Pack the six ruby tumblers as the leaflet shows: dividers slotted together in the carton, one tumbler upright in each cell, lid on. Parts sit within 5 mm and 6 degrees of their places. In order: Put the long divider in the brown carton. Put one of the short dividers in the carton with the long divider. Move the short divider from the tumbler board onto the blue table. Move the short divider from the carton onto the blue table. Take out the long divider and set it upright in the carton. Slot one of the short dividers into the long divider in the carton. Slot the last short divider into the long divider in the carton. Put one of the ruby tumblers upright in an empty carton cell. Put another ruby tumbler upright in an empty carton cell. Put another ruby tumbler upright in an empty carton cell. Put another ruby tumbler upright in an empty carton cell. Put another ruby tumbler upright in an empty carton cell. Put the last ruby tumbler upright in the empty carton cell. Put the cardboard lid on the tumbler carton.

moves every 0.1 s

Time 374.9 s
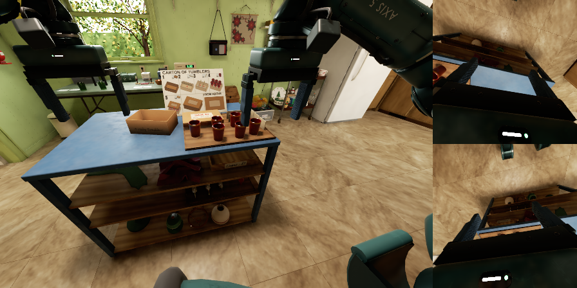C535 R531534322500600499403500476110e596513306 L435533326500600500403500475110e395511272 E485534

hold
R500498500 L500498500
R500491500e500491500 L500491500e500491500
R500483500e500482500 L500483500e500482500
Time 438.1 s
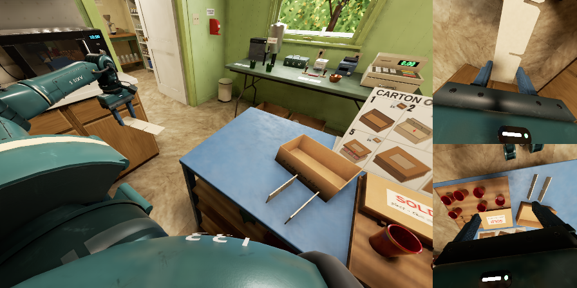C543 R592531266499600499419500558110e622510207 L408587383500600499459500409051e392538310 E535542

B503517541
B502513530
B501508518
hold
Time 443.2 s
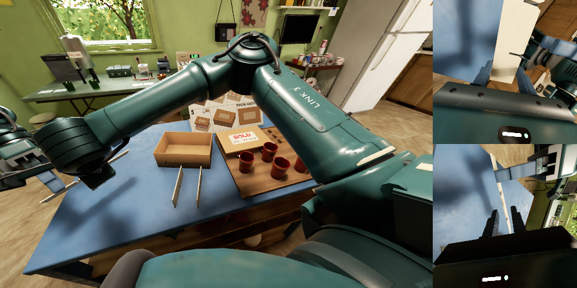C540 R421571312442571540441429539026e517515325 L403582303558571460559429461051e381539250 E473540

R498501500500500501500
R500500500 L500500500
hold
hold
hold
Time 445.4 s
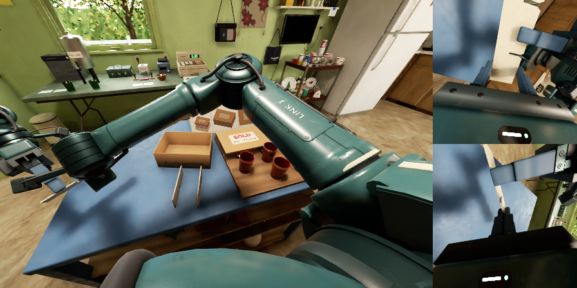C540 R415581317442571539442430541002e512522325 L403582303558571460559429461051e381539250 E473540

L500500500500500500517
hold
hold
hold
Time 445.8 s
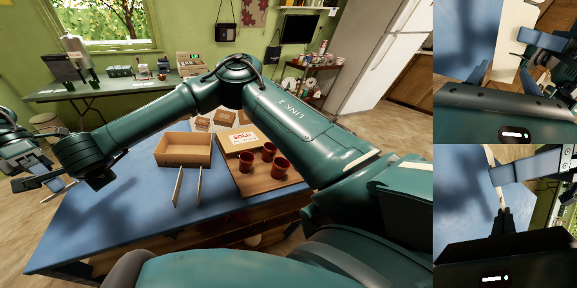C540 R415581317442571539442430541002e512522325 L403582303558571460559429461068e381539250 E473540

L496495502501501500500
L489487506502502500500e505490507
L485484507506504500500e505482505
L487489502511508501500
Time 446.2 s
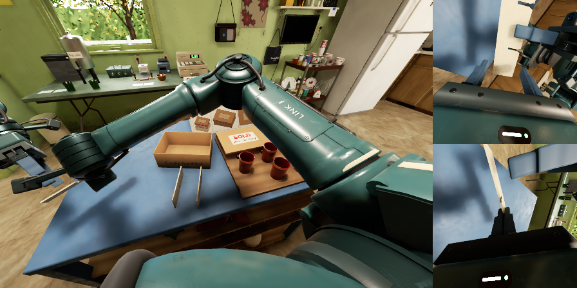C540 R415581317442571539442430541002e512522325 L399577305556574462557432454068e382534252 E473540

R504500504498502499500 L490493497514511501500
R510498511494504498500 L492495496515512501500
R518499519491507497500 L493498495514513502500
R524500524488510497500e522497511 L494499494514513502500
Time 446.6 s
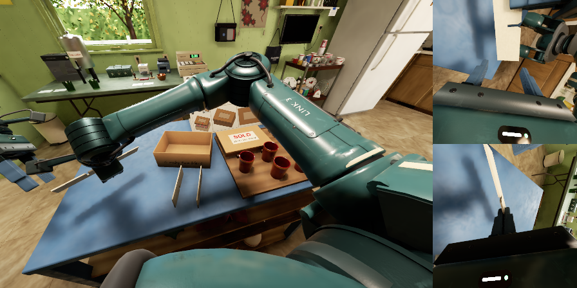C540 R419580322446575537443435550002e517522328 L396575303549581468549444433068e379531246 E473540

R526500526486512496500 L495499494514513502500
R527499527486512495500 L495499494513513503500
R527500528486513494500 L494500494513514503500
R527499527487513494500 L494499494513514503500
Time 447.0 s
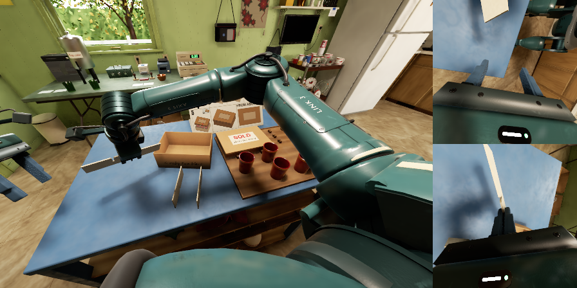C540 R431581333457586529451451572002e527523332 L393576300540588477534462414068e375531238 E473540

R527499526488513494500 L494499494512514503500
R526500526488514494500 L495499494511514504500
R526501526489514493500 L495498494511514504500
R526501525489514493500 L494498494511515505500
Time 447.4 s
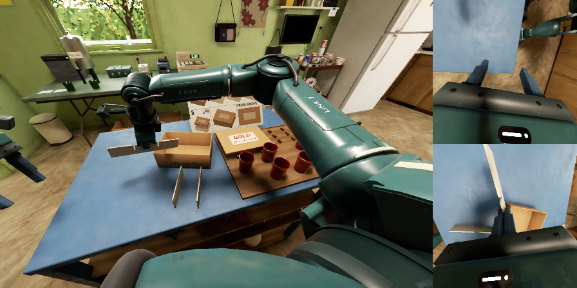C540 R445581346472594519466472590002e534524334 L391575297530594486514482403068e373531231 E473540

R525500525490515493500 L494499494510515505500
R525500525491515492500 L495499494510515505500
R525501525491515492500 L494498494510515505500
R525501524491515492500 L494498494509515506500
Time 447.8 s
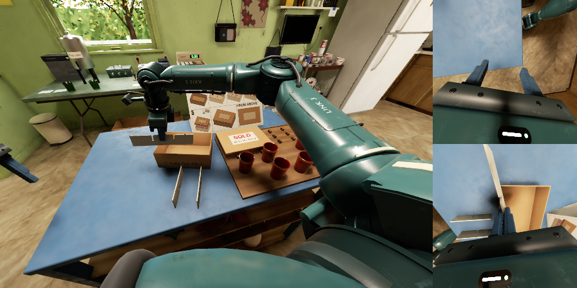C540 R456581356486599509485489598002e536525334 L388574295520598496491497400068e371531224 E473540

R526503525492515491500 L494499495509515507500
R527505526493514491500 L495499495508516507500
R524507524495511493500 L495498494508516507500
R519509520497507495500 L494498494508516507500
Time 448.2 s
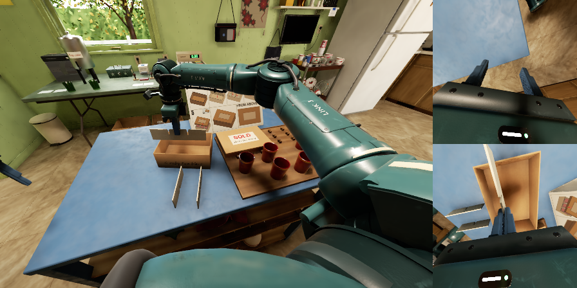C540 R467584367498600500503500600002e535527335 L386574293510599505467508406068e370531218 E473540

R512508513499504497500 L494498494507515508500
R505504506 L494498494506515508500
R502501502 L494497494506516508500
L494498494506516509500
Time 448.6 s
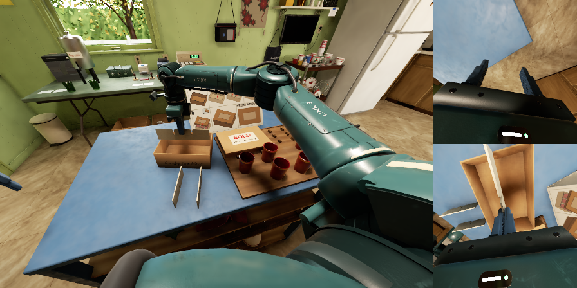C540 R469585369500600500506500600002e535528335 L383573290500599514445511418068e369532211 E473540

L495498494506515509500
L495498494505515509500
L495498495504513509500
L496498496503510507500
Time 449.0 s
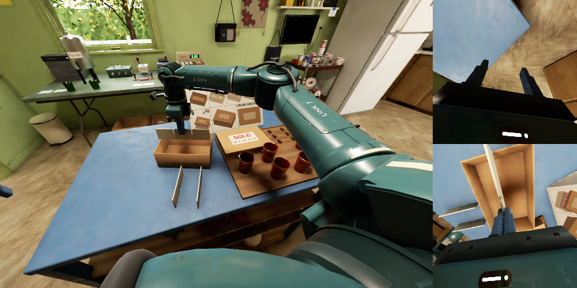C540 R469585369500600500506500600002e536528335 L381572288490597522427508432068e369533205 E473540

L498498497502507505500
hold
hold
hold
R499504502500500502500
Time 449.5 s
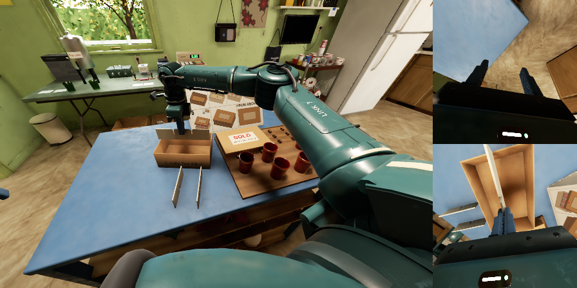C540 R469585369500600500506500600002e536528335 L380571287488596524424507435068e370534203 E473540

R499507503500501505500
R500509503
R501509501500500502500
R502507501
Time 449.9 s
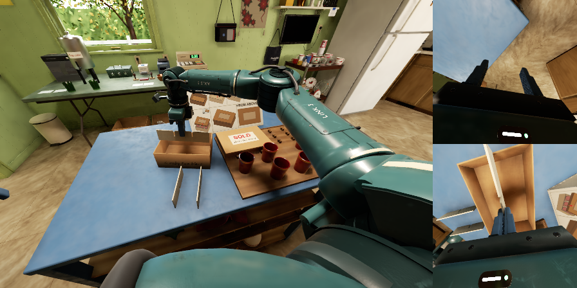C540 R469589370495600500506500600002e538530336 L380572287489597524424507435068e370534203 E473540

R503505500
R502506500500500498500
R500508500500500496500
R499513499
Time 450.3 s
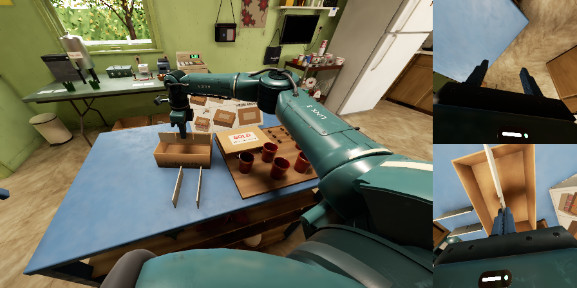C540 R470591370497600500506500600002e537531336 L380571287489597524424507435068e369534203 E473540

R499518500500500498500
R500523500 L500500500
R499525500500500500500
R499526500
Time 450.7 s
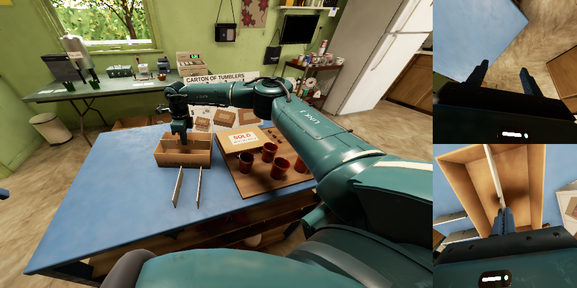C540 R470600370500600500506500600002e535536336 L380572287489597524424507435068e370534203 E473540

R500525500
R500518501
R500511500
R500505500
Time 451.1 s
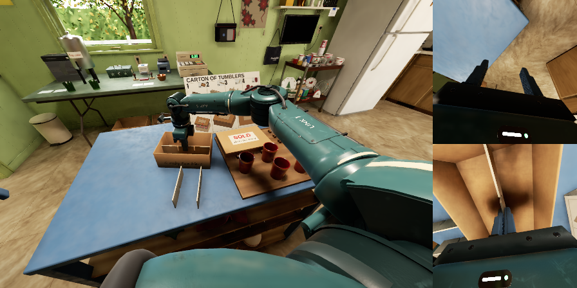C540 R470609370499600500506500600002e535540336 L380572287489597524424507435068e370534203 E473540

hold
hold
R500501500
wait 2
R500501500500500500514
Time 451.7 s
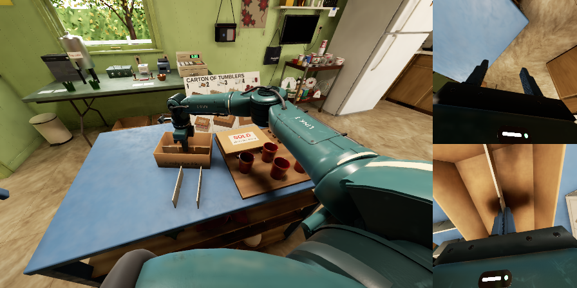C540 R470610370499600500506500600002e535541336 L380572287489597524424507435068e370534203 E473540

R500501500500500500511
hold
hold
R500492500e500492500 Le500500499
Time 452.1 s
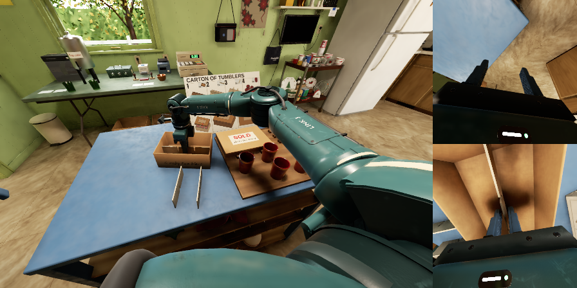C540 R470610370499600500506500600013e535541336 L380572287489597524424507435068e370534203 E473540

R500479500
R500465499
R501458499500501500500
R500461495500506500500
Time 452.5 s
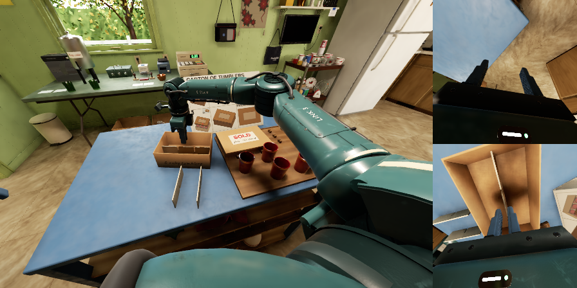C540 R470594370499600500508500600013e536533336 L380571287489597524424507435068e370533203 E473540

R499473487499513499500
R500485482499517499500
R500493480500519500500
R500498480500520500513
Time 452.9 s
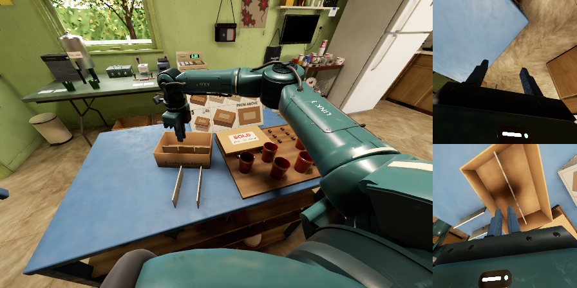C540 R469588363499600500530500595013e539528335 L380571287489597524424507435068e370533203 E473540

R500500480500519500500
R500500481499519500500
R500500481499520500500
R500500480500520500500
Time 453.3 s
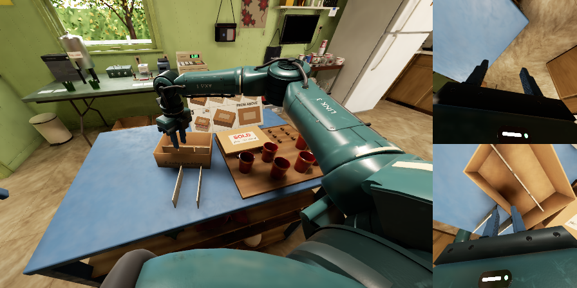C540 R469588353499600500560501580026e541526335 L380571287489597524424507435068e370533203 E473540

R499500480500519500500
R499500480500519500500
R500500480499519500500e500493499
R500500480499519500500
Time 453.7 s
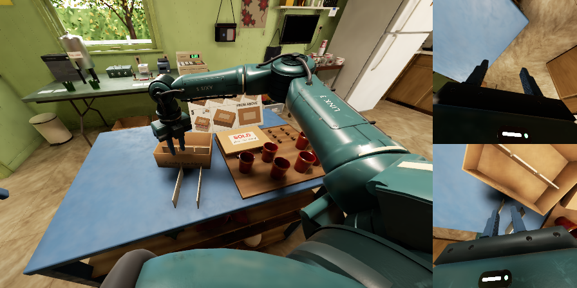C540 R469588346499600500578501563026e542524335 L380571287489597524424507435068e370533203 E473540

R500500480500520500500
R500501480500520499500
R500500481499519500500
R499500480500519500500
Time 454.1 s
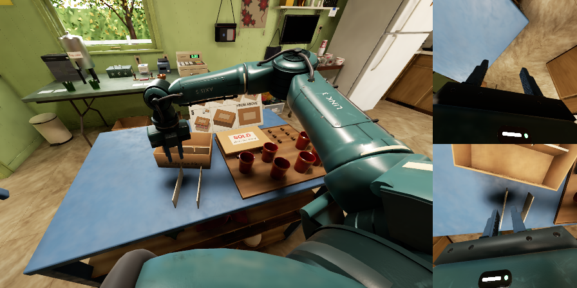C540 R469588336500600500594500534026e542522335 L380572287489597523424507435068e370533203 E473540

R499501479500520500500
R499502477500519500500
R500504475499519500500
R500506476499516500500
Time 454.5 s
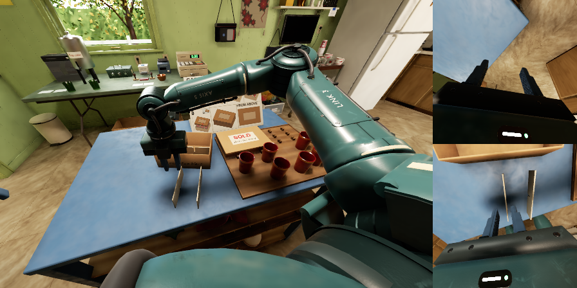C540 R468590326500600500600500505026e541520334 L380572287489597524424507435068e370533203 E473540

R500508479500510500500
R500506485500506500500
R500503492
hold
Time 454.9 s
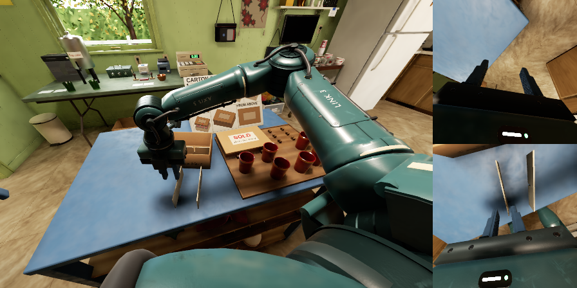C540 R468592320500600500600500498026e539520334 L380572287489597524424507435068e370533203 E473540

hold
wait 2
R500510501e498501500
R501520502
R501526502
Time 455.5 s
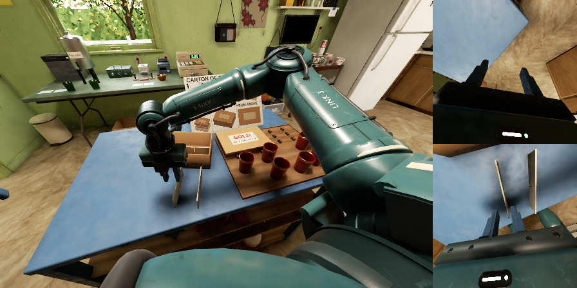C540 R468595320500600500600500498026e539521334 L380572287489597524424507435068e370533203 E473540

R501527502500501500500
R501524502
R501520501
R500517500
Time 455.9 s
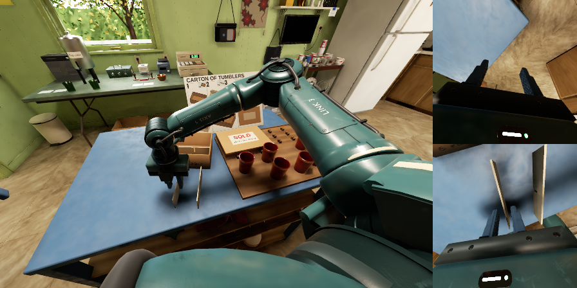C540 R469607321500600500600500497026e538526335 L380572287489597524424507435068e370533203 E473540

R500515500
R500509500
hold
R500500500
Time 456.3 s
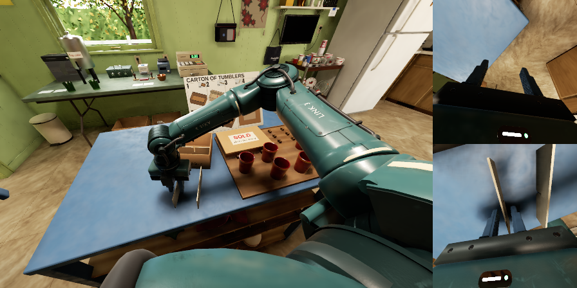C540 R469611321500600500600500497026e537529335 L380572287489597524424507435068e370533203 E473540

R500500500500500500474
hold
hold
hold
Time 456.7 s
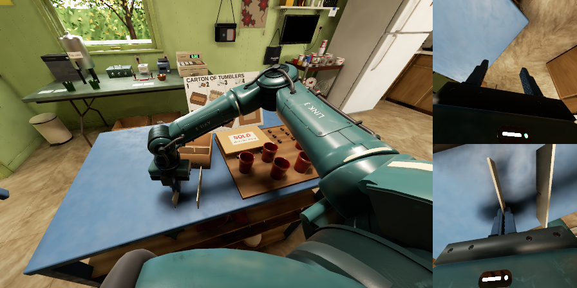C540 R469611321500600500600500497003e537529335 L380572287489597524424507435068e370533203 E473540

hold
hold
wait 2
R500488500
R500475500
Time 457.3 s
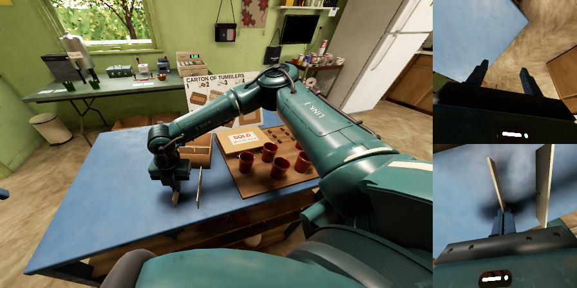C540 R469609321500600500600500497002e537528335 L380572287489597523424507435068e370533203 E473540

R500465500 L500500500
R501461500
R500459501
R499461505500500499500
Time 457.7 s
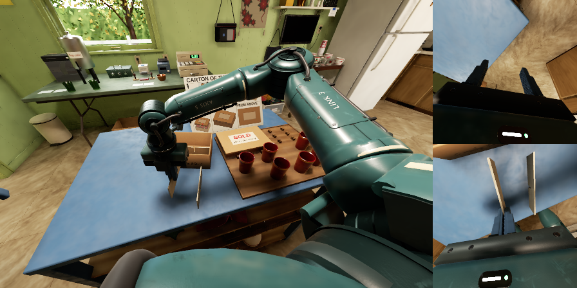C540 R469592321500600500600500497002e540520334 L380572287489597524424507435068e370533203 E473540

R496469518
R493478532500501500500
R491489542
R490497547500501500500
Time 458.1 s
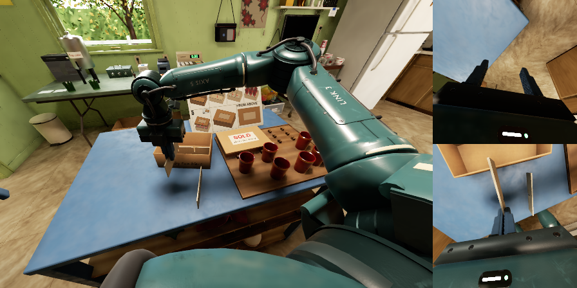C540 R466582334500600499600500496002e540518333 L380572287489597524424507435068e370533203 E473540

R489500549500502500500e486506499
R490502549
R490504547501501500500
R491508543
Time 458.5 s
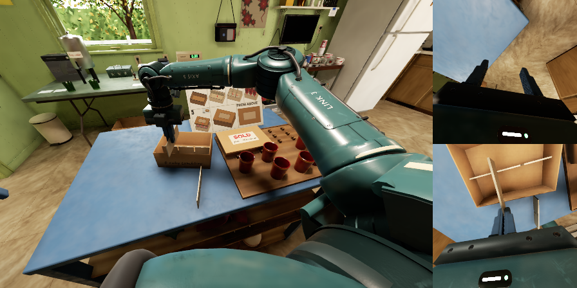C540 R462582355500600499600500494002e533521333 L380571287489597524424507435068e370533203 E473540

R493511532
R495511521
R497507511
hold
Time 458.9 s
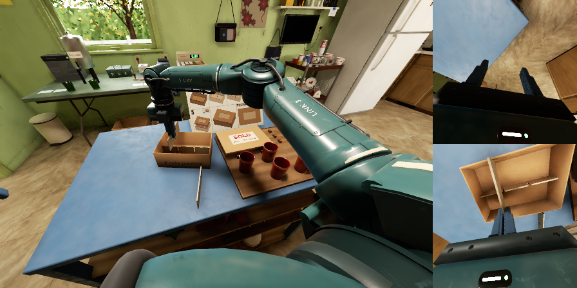C540 R460586365500600499600499494002e527526332 L380571287489597524424507435068e370533203 E473540

hold
hold
hold
R502502501497501501500
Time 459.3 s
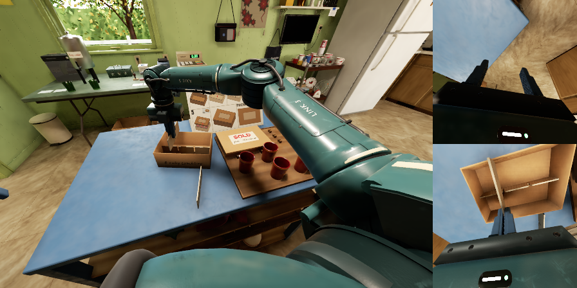C540 R460586365500600499600500494002e527526332 L380571287489597524424507435068e370533203 E473540

R503504501495501501500
R502506501496500501500
R500506501
R500504500
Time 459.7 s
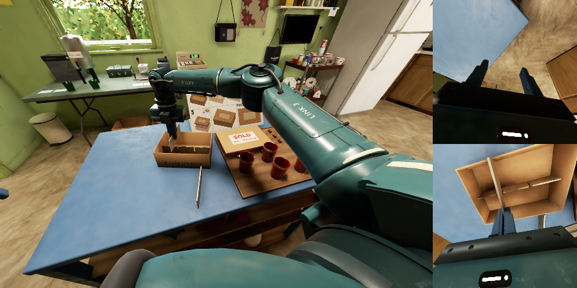C540 R461589366499600495600501493002e527528333 L380571287489597524424507435068e370533203 E473540

hold
hold
hold
R499501501501500500500
R499502501502500500500
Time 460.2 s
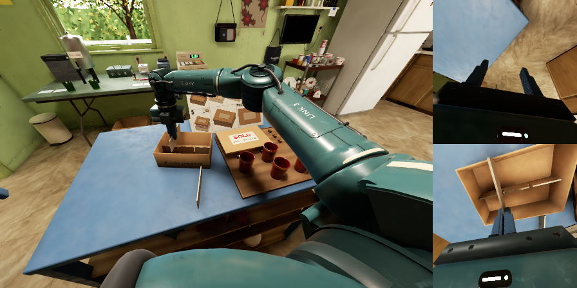C540 R461589366499600496600501493002e527528333 L380571287489597524424507435068e370533203 E473540

R500503500503500499500
R500503500
R500504500502499500500
R500506500
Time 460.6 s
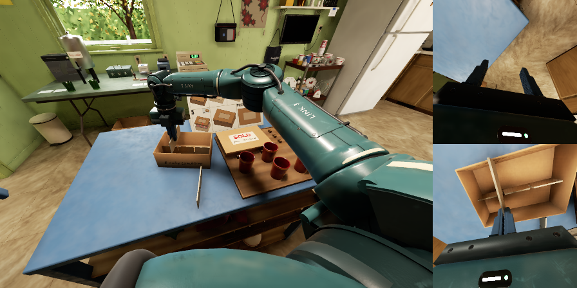C540 R461591366500600499600500494002e527528333 L380571287489597524424507435068e370533203 E473540

R500508501501500500500
R500511501
R500513500
R500514500
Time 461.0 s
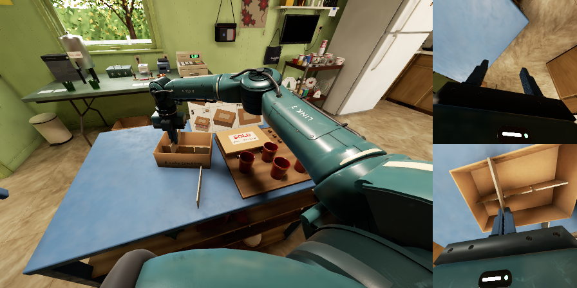C540 R461595366500600500600500494002e527530333 L380571287489597524424507435068e370533203 E473540

R500515500
R500515500
R500513500
R500509500
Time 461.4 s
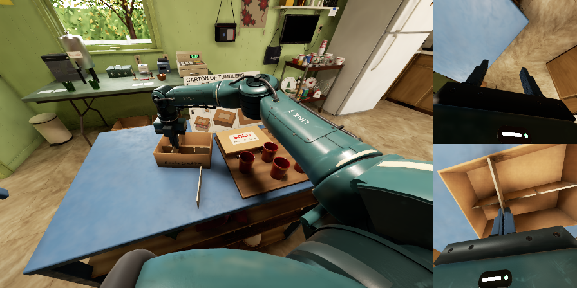C540 R461602366500600500600500494002e527533333 L380571287489597524424507435068e370533203 E473540

R500507500
R500506500
R500506500
R500506500
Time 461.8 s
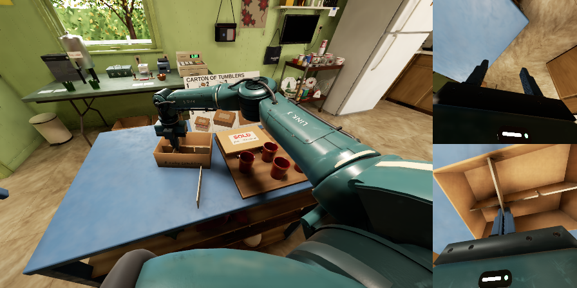C540 R461605366500600500600500494002e526535333 L380571287489597524424507435068e370533203 E473540

R500508500
R500510500
R500511500
R500510500
